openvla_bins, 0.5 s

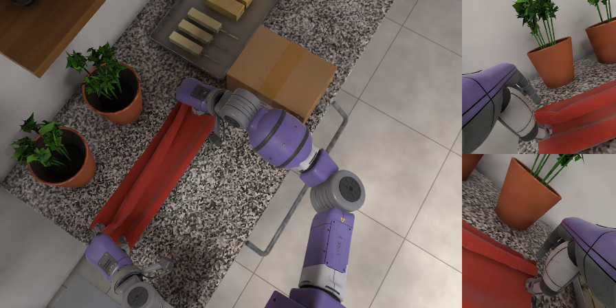R -117 -128 1075, -23 9 97, -81 -57 -14, 24, tips 15 20 124, 15 74 125, 6 43 74, -10 40 66. L -278 186 966, -19 -18 96, 78 56 26, 24, tips 15 -19 125, 15 -75 126, 6 -43 74, -10 -40 66. Camera 1023, 0 -28 -96

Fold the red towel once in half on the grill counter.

117 123 134 120 139 124 63 128 128 128 128 128 128 128 128 128 128 128 128 128 128 128 128 128 128 65 128 128 128 128 128 128 128 128 128 128 128 128
